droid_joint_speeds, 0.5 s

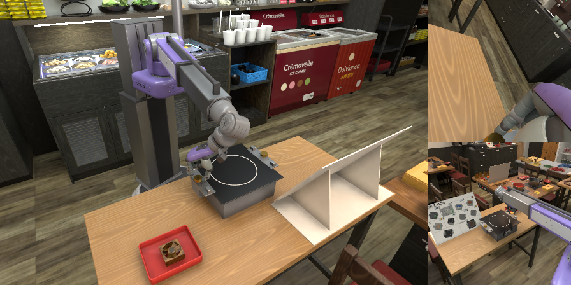R joints 21 85 261 -29 -108 127, 647 -334 115, 0 0 -100, -88 -47 0, 7, tips 16 29 122, 15 68 123, 7 33 70, -8 29 64, -17 31 57. Torso joints 706. Base. Camera 1140 -759 668, -59 60 -54, 71 70 0

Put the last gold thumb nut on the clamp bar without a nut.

[0.01, -0.03, -0.219, -0.18, 1.22, -1.67, 0.85, 0.001, -0.013, 0.001, 0.002, 0.009, 0.000, 0.000, 0.000, 0.006, 0.000, 0.000, 0.008, 0.000, 0.000, 0.000, 0.000, 0.000, 0.000, 0.000]
